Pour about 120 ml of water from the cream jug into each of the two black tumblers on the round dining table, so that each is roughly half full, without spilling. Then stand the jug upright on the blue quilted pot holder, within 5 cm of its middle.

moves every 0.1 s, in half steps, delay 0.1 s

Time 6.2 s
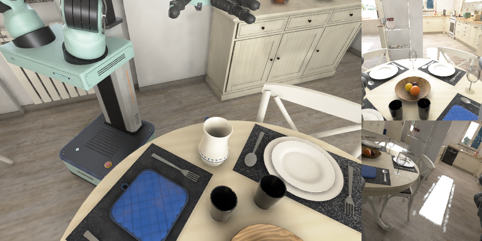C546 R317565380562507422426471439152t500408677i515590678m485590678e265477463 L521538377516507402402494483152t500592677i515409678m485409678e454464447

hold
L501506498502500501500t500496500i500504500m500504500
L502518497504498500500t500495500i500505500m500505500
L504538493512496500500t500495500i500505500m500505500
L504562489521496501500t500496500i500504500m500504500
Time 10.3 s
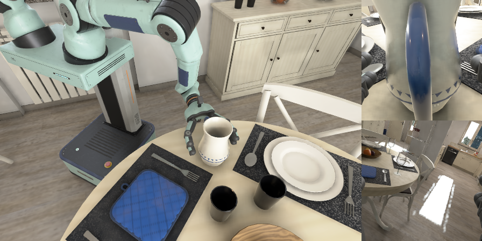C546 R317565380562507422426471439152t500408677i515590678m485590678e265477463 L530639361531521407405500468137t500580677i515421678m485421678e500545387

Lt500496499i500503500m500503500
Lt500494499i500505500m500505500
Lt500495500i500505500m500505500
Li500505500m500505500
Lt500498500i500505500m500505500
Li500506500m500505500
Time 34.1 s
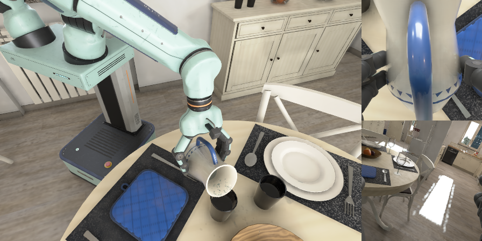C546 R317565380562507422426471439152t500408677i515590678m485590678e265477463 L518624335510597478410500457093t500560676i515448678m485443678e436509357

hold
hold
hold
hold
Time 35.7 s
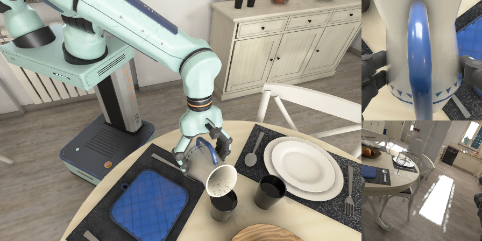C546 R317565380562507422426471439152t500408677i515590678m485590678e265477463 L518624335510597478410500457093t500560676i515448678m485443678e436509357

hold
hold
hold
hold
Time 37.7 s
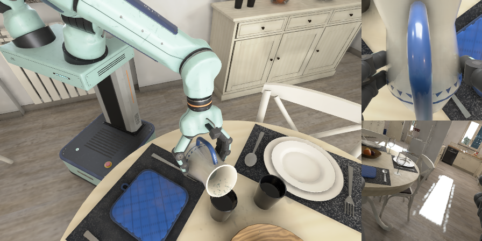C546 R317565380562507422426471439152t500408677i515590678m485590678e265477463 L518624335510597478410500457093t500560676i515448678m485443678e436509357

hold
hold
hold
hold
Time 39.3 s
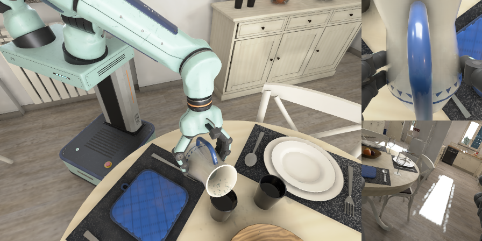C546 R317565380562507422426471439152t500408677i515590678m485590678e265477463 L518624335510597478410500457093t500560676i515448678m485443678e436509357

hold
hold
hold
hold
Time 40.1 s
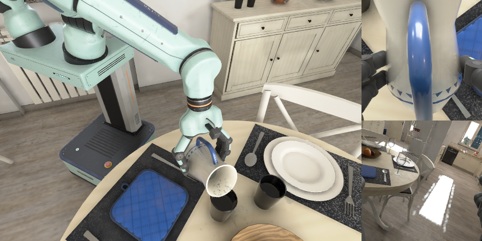C546 R317565380562507422426471439152t500408677i515590678m485590678e265477463 L518624335510597478410500457093t500560676i515448678m485443678e436509357

hold
hold
hold
hold
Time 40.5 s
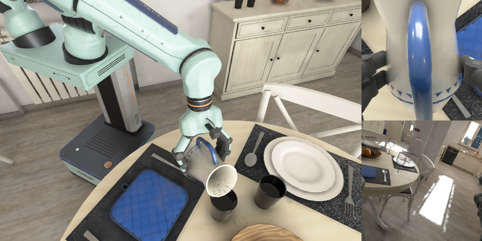C546 R317565380562507422426471439152t500408677i515590678m485590678e265477463 L518624335510597478410500457093t500560676i515448678m485443678e436509357

hold
hold
hold
hold
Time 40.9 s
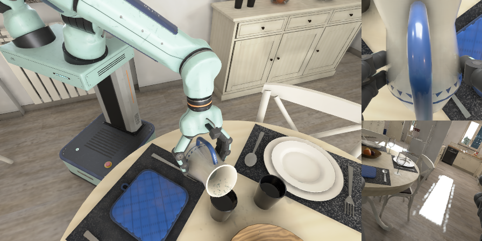C546 R317565380562507422426471439152t500408677i515590678m485590678e265477463 L518624335510597478410500457093t500560676i515448678m485443678e436509357

L497496501498502499500
L493496500495502497500
L485496498489504496500
L477494496484506495500
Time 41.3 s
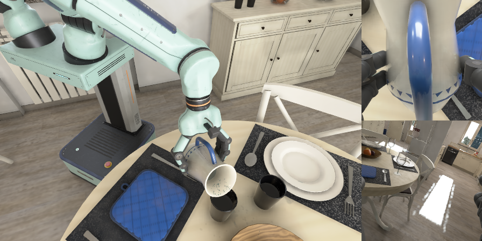C546 R317565379562507422426471439152t500408677i515590678m485590678e265477463 L517624334511596476409500458093t500560676i515448678m485443678e436508358

L471494494479508492500
L465494493476510490500
L457496490471512490500
L457496490469512489500e495486509
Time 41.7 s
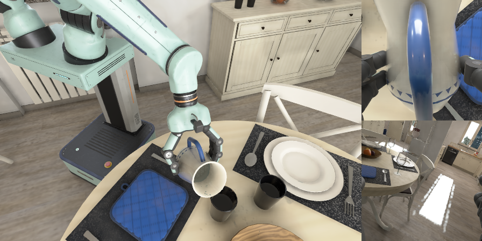C546 R317565380562507422426471439152t500408677i515590678m485590678e265477463 L512624333514592462407500464093t500560676i515448678m485443678e436501363

L458498489468512490500
L455498485468514490500
L457500486466514491500
L458500489466514491500
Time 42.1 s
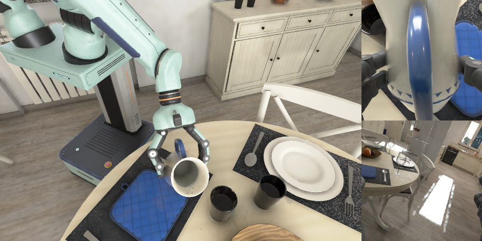C546 R317565379562507422426471439152t500408677i515590678m485590678e265477463 L502623329516578439404500474093t500560676i515448678m485443678e435500363

L459502487466514491500
L455502485465514493500
L455502485464514494500
L457502486465514496500
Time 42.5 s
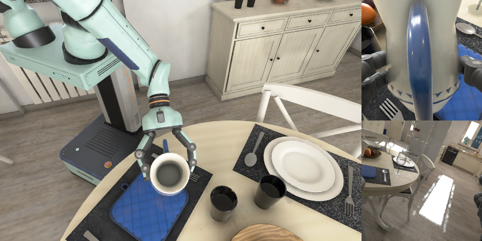C546 R317565380562507422426471439152t500408677i515590678m485590678e265477463 L493624325514559420401500483093t500560676i515448678m485443678e440506360

L458504484464514497500
L456504483464514497500
L460512485466514498500
L462520486469514500500
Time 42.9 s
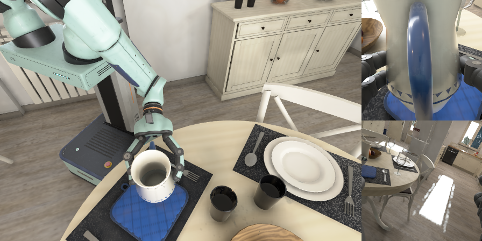C546 R317565380562507422426471439152t500408677i515590678m485590678e265477463 L484624321508537407400501492093t500560676i515448678m485443678e448519356

L471534490476510502500
L481544493481508500500
L488540497
L494530499
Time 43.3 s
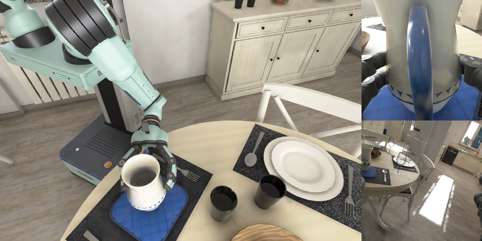C546 R317565380562507422426471439152t500408677i515590678m485590678e265477463 L478632319502522402400500498093t500560676i515448678m485443678e456535353

L497518501
L499510502
hold
hold
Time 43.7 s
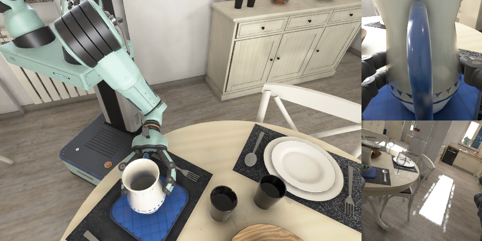C546 R317565380562507422426471439152t500408677i515590678m485590678e265477463 L478636319501521402400500499093t500560676i515448678m485443678e457541353

hold
hold
hold
hold
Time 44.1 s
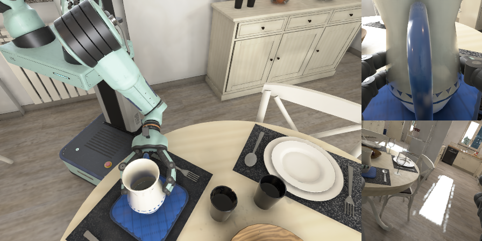C546 R317565380562507422426471439152t500408677i515590678m485590678e265477463 L478636319501521402400500499093t500560676i515448678m485443678e457541353

hold
hold
hold
hold
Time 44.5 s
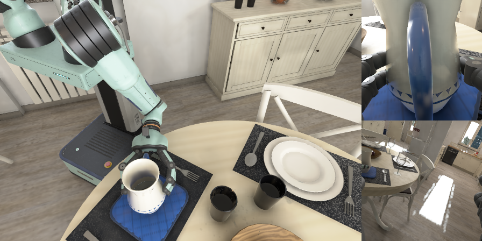C546 R317565380562507422426471439152t500408677i515590678m485590678e265477463 L478636319501522402400500499093t500560676i515448678m485443678e457541353

L500500500t500481499i500515499m500515499
Lt500496500i500504500m500504500
Lt500501500i500499500m500499500
hold
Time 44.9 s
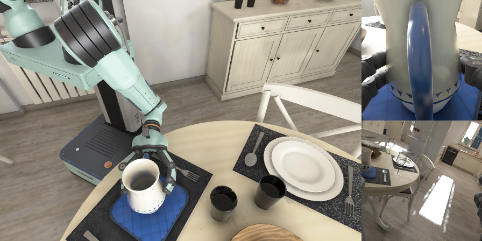C546 R317565380562507422426471439152t500408677i515590678m485590678e265477463 L478636319501521402400500499095t500562676i515447678m485442678e457541353

Li500499500m500499500
Lt500501500i500499500m500499500
Lt500503500i500497500m500497500
Lt500507500i500489500m500493500
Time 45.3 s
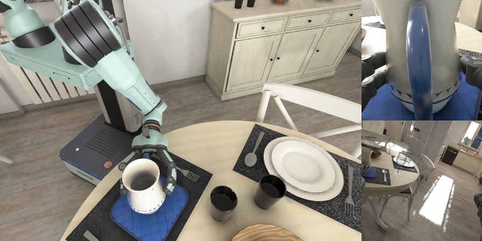C546 R317565380562507422426471439152t500408677i515590678m485590678e265477463 L478636319501521402400500499098t500563676i515445678m485440678e457541353

Lt500509500i500486500m500490500
Lt500510500i500486500m500489500
Lt500510500i500489500m500490500
Lt500509500i500489500m500490500
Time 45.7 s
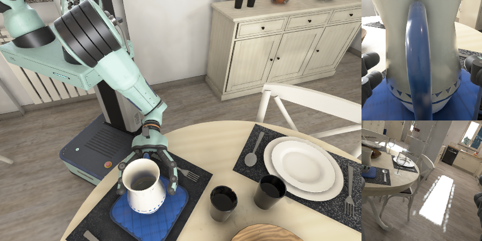C546 R317565380562507422426471439152t500408677i515590678m485590678e265477463 L478636319501521402400500499122t500574676i515430678m485429678e457541353

Lt500511500i500489500m500489500
Lt500511500i500489500m500489500
Lt500511500i500490500m500492501
Lt500506500i500492500m500493500
